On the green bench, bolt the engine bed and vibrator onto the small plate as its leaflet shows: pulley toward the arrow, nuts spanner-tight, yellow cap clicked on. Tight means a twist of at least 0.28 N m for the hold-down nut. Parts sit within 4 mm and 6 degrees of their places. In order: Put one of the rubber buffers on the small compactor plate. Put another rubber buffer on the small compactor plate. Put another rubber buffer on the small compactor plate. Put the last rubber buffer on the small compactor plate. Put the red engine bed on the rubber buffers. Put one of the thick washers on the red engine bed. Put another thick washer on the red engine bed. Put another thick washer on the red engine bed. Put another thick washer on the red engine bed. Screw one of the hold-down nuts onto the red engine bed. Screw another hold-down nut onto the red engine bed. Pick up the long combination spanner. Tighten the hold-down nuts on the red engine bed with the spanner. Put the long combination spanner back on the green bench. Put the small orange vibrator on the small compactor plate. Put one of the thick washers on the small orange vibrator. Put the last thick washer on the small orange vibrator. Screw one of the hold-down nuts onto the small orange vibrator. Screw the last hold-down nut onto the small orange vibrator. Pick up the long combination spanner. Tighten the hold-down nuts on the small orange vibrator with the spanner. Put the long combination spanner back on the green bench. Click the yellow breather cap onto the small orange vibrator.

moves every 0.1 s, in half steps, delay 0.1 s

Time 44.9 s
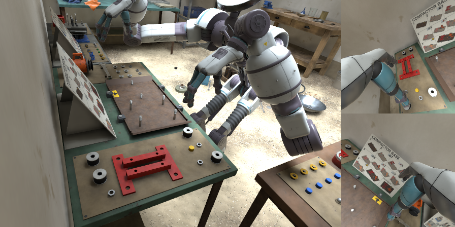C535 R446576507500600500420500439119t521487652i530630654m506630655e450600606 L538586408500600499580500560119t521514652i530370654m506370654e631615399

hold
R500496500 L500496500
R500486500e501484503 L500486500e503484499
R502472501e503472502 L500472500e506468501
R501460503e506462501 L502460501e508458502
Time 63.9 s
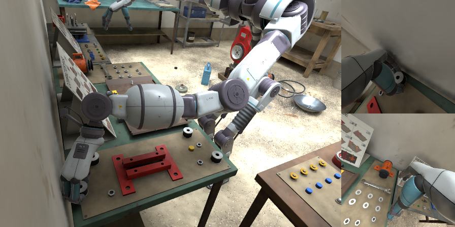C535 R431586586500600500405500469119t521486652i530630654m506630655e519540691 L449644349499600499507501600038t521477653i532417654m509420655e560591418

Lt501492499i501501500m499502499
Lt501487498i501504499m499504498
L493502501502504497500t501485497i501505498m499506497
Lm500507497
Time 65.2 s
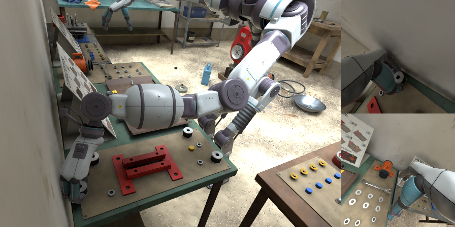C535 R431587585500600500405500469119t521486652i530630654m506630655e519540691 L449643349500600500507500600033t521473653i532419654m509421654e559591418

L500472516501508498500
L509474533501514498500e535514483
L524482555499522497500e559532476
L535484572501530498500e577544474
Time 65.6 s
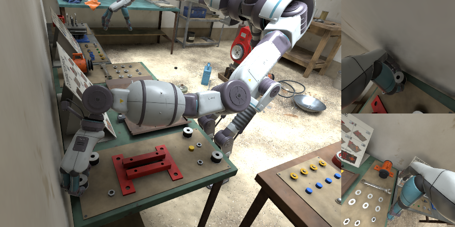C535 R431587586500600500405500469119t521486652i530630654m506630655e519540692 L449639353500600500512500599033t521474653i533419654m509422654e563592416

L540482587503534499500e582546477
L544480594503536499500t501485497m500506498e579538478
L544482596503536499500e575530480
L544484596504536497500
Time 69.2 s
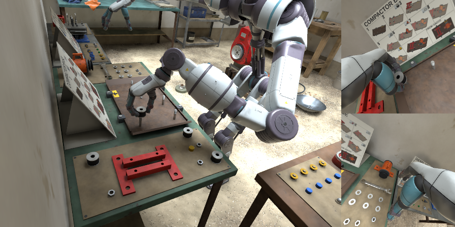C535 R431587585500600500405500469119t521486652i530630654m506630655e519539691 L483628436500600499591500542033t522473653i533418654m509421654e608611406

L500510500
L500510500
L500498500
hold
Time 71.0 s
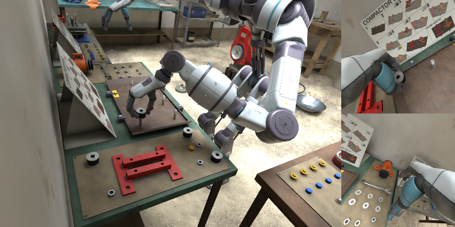C535 R431587585500600500405500469119t521486652i530630654m506630655e519539691 L483630436500600499590501543033t522472653i533418654m510420654e609611407

L502506501
hold
L500500500
L500500500500500500500
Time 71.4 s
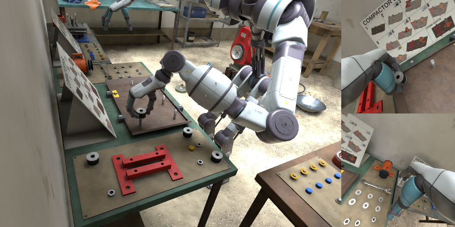C535 R431587585500600500405500469119t521486652i530630654m506630655e519539691 L483630436500600499591501543033t521472653i533418654m510421654e609611407

hold
hold
hold
hold
L502520501
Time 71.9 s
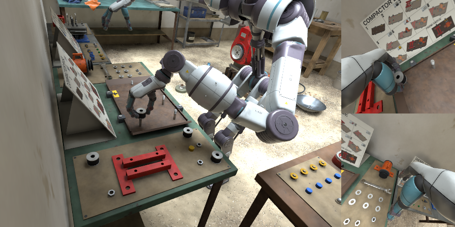C535 R431587585500600500405500469119t521486652i530630654m506630655e519539691 L483630436499600499590501543033t521473653i533418654m510421654e609611407

L502540501
L502550501
L501546503
L501536503
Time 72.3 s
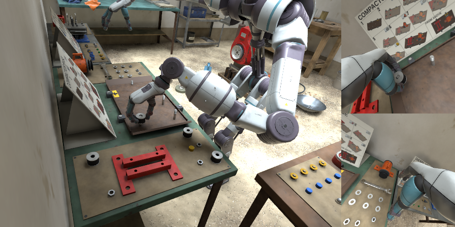C535 R431587585500600500405500469119t521486652i530630654m506630655e519539691 L483637436500600499590501543033t521472653i533418654m510420655e611614408

L502522501t501490499i499506499m499505499
L502512501t501497500i500502500m500502500
Lt500501500i500499500m500499500
hold
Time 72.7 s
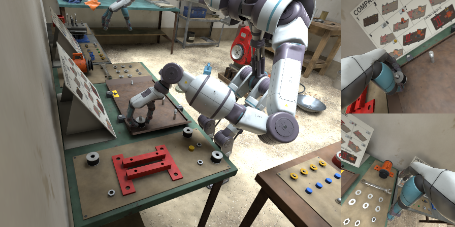C535 R431587585500600500405500469119t521486652i530630654m506630655e519539691 L483642436499600499591501543034t522473653i533417654m510420655e613615409

Lm500499499
Lt500501500i500499500
Lt500503500i500497500m500497500
Lt500506500i500492500m500491500
Lt500509500i500489500m500483499
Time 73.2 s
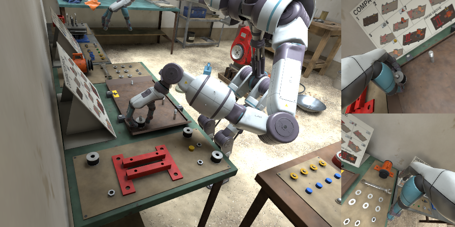C535 R431587585500600500405500469119t521486652i530630654m506630655e519539691 L483642436500600499591501543038t521475653i533415654m510417655e613615410

Lt500506500i500492500m499487499
Lt500502500m499494500
Lt500499500
hold
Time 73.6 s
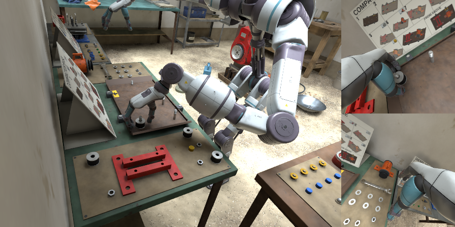C535 R431587585500600500405500469119t521486652i530630654m506630655e519539691 L483642436499600499591501542057t521481653i533404654m509403654e613615410

Lm500501500
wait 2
L502484492
L506470478
L513468452
L521478429e533466466
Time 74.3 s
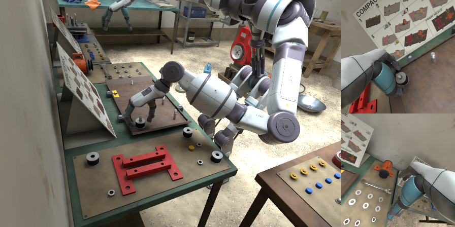C535 R431587585500600500405500469119t521486652i530630654m506630655e519539691 L484638434499600499591501542056t521481653i533404654m509403654e613614408

L525482411e542460462
L527486403e546462464
L524488401500498500500e545464468
L517488401
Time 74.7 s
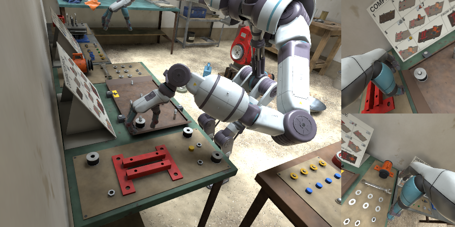C535 R431587585500600500405500469119t521486652i530630654m506630655e519539691 L489634416500600499591501542056t521481653i533404654m509403654e621606400

L494486405
L469488412
L439486429
L418488447
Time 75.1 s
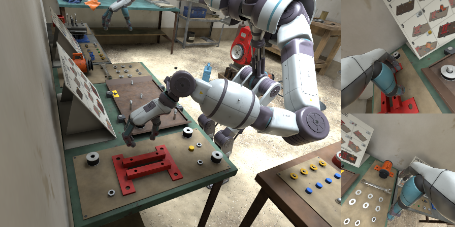C535 R431586585500600500405500469119t521486652i530630654m506630655e519539691 L488631396500600499590500543056t521481653i533404654m509403654e623600396

L407488461
L405488465
L408488469497498501500
L413492471e411482516
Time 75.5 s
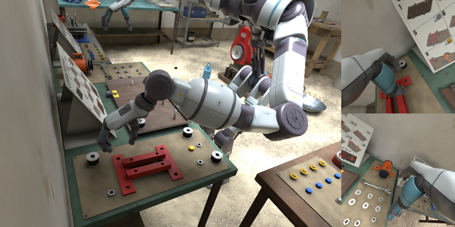C535 R431587585500600500405500469119t521486652i530630654m506630655e519540691 L469629385500600500590500543056t521481653i533404654m509403654e604599399

L424496476e426480513
L440502480
L463512488
L481516496
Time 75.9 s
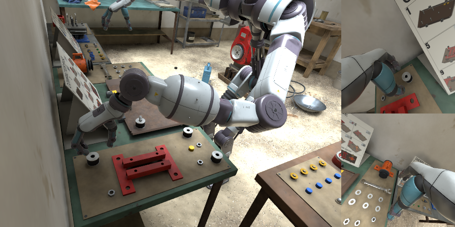C535 R431587585500600500405500469119t521486652i530630654m506630655e519540691 L453628379501600500590500544056t521481653i533404654m509403654e588595402

L494510499
hold
hold
hold
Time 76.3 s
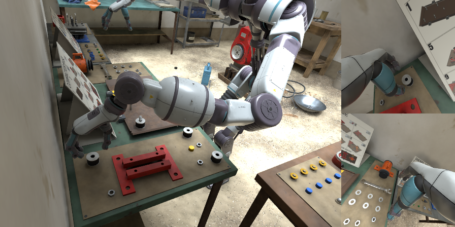C535 R431587585500600500405500469119t521486652i530630654m506630655e519540691 L451630379500600499590500544056t521481653i533404654m509403654e586596403

L496512507
L495524513
L494538515
L493546512
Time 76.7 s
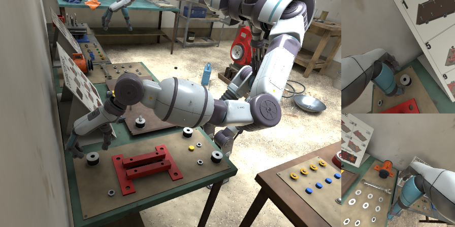C535 R431587585500600500405500469119t521486652i530630654m506630655e519540691 L450632380500600499590501544056t521481653i533404654m509403654e585597404

L495544509
L498534503
L499520502
L501514503
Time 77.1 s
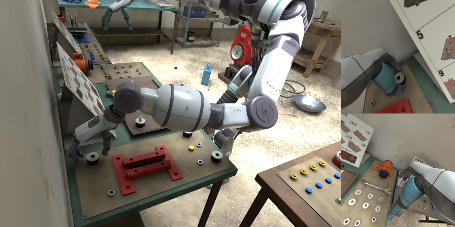C535 R431587585500600500405500469119t521486652i530630654m506630655e519540691 L449641382500600499590501544056t521481653i533404654m509403654e585600407

hold
hold
L500500500t500498500i500501500m500502500
Lt500495500i500504500m500505500
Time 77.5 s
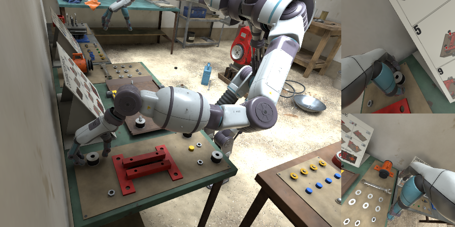C535 R431587585500600500405500469119t521486652i530630654m506630655e519540691 L449643382500600499590501544056t521481653i533404654m509403654e585601407

hold
Lt500496500i500504500m500505500
Lt500496500i500504500m500505500
Li500504500m500505500
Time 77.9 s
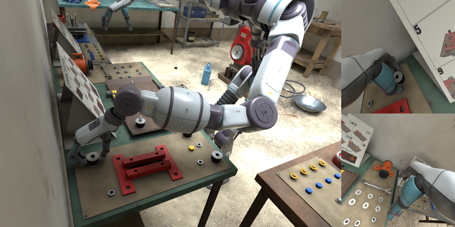C535 R431587585500600500405500469119t521486652i530630654m506630655e519540691 L449643382500600499590501544046t522476653i533409654m509409654e585601407

Lt500497500i500504500m500505500
Lt500496500i500504500m501500500
Li500504500m500499500
Lt500496500i500504500
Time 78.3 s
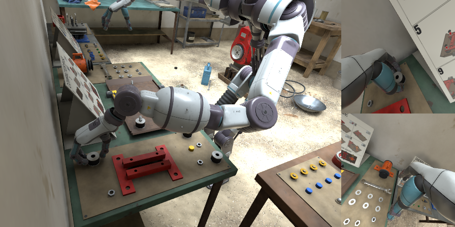C535 R431587585500600500405500469119t521486652i530630654m506630655e519540691 L449643382500600499590501544038t522472653i533414654m509413654e585601407

Lt500496500i500504500
Lt500498500i500499500m500502500
Lt500495499i500501499m500503499
Lt500491498i499503499m500505499
Lt500493498m500503499
Lt501493499m500504499
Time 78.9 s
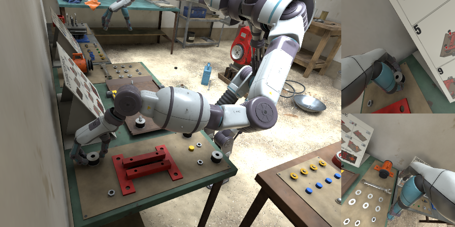C535 R431587585500600500405500469119t521486652i530630654m506630655e519540691 L449643382500600499590501544034t522469653i533415654m509413654e585601407

Li500504500
Lt501492499i500505499m500505499
Lt501491498
hold
L500494500
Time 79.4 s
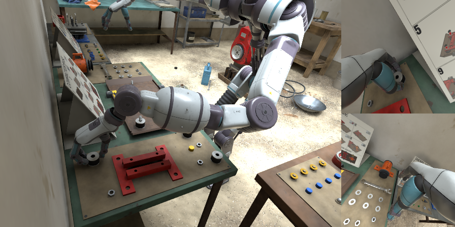C535 R431587585500600500405500469119t521486652i530630654m506630655e519540691 L449643382500600499590501544034t522469653i534416654m509414654e585601407

L500488500
L500482500
L500480500
L500468500t501490498i499506499m500506498
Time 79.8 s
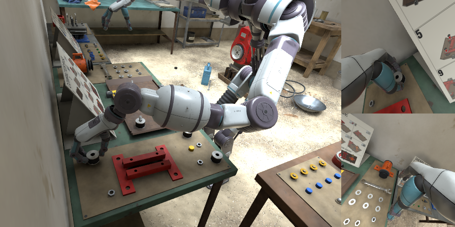C535 R431587585500600500405500469119t521486652i530630654m506630655e519540691 L449640382500600499590501544034t522469653i534416654m509414654e585600407

L503452499t501488498
L516434504t501487497i499507499m500507498
L536428513t501486497e528480475
L565444523e556490470
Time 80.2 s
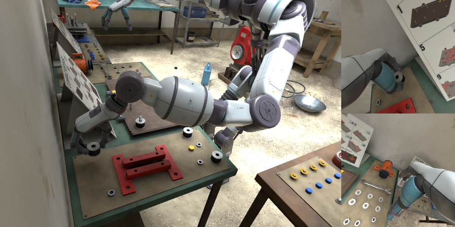C535 R431587585500600500405500469119t521486652i530630654m506630655e519540691 L451629383500600499590501544033t522469653i534416655m509414654e586598405

L591466530i499507498e581504470
L604488536503500499500e594510475
L605496538e598508477
L602500544e595504482
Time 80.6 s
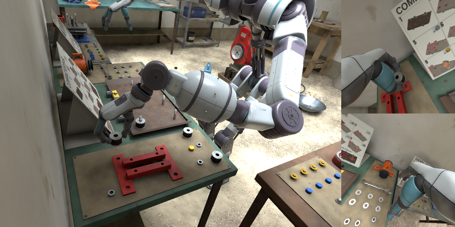C535 R431587585500600500405500469119t521486652i530630654m506630655e519539691 L468623389499600498590502544033t521469653i534417654m509414654e602598398

L595504551502500497500e586502486
L570500572e556504495
L540502592e521514507
L506502604e480524519
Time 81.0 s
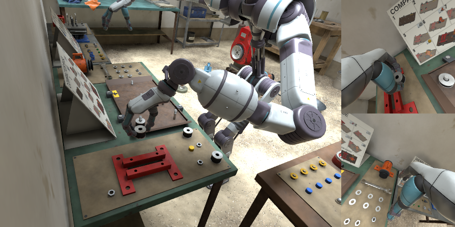C535 R431587585500600500405500469119t521486652i530630654m506630655e519539691 L487622400499600499590502544033t521469653i534417654m509414654e620599396

L479500607e448530528
L464502608e430534534
L461498606e427530537
L463498606e427528539
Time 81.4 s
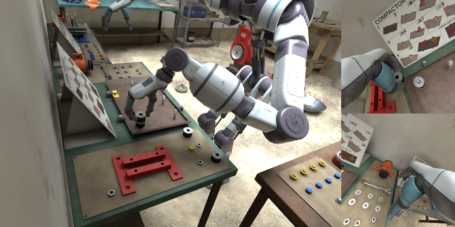C535 R431587585500600500405500469119t521486652i530630654m506630655e519540691 L484623426500600499590501544033t521469653i534417654m509414654e612605401

L466498605e427526544
L465500602e429524545
L467500596e433522545
L473504581e445518540
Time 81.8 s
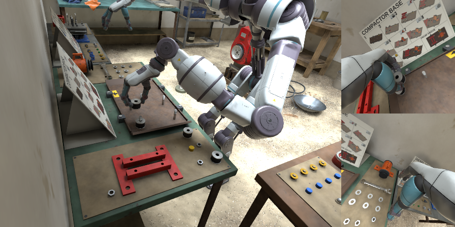C535 R431587585500600500405500469119t521486652i530630654m506630655e519540691 L476623448500600499590500544033t521469653i534417654m509414654e597611410

L478504563e458514534
L486510541e477510524
L493514524e492508514
L498510508
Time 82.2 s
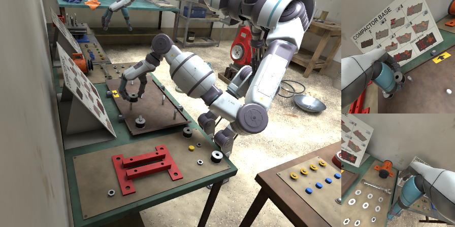C535 R431587585500600500405500469119t521486652i530630654m506630655e519540691 L472625460500600499590500544033t521469653i534417654m509414654e587614418

hold
L500500500
hold
hold
L498498503
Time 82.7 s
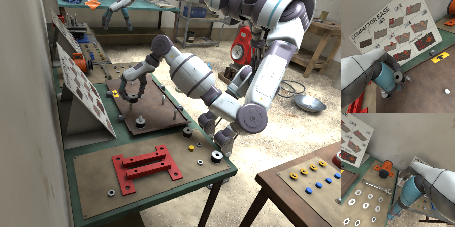C535 R431587585500600500405500469119t521486652i530630654m506630655e519539691 L472626461500600499590500544033t521469653i534417654m509414654e587615419

L498498508
L496496511
L496496511
L496496511t503486497m499507498
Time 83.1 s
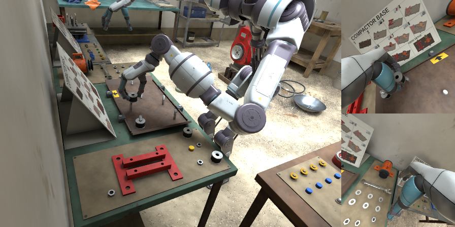C535 R431587585500600500405500469119t521486652i530630654m506630655e519539691 L471625462500600499590500544033t521469653i534417654m509414654e586615419

L496500511
L496500511
L497502510
L495500509
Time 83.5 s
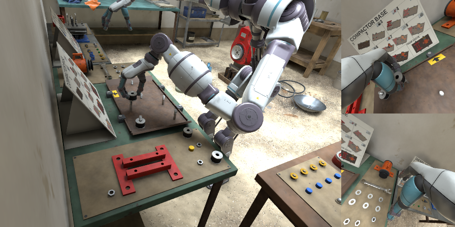C535 R431587585500600500405500469119t521486652i530630654m506630655e519539691 L470625465500600499590500544033t523469653i534417654m509415654e584615421

L495502509
L495502509
L499504506
L501504503
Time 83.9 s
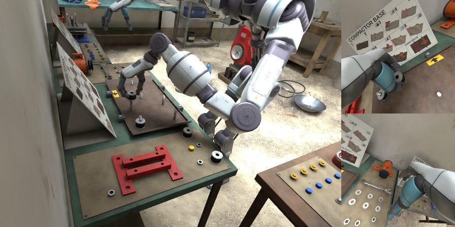C535 R431587585500600500405500469119t521486652i530630654m506630655e519539691 L469626467500600499590500544033t523469653i534417654m509415654e583616422

L500506500t500486497m500506498
L500506500
L500508500
L500510500
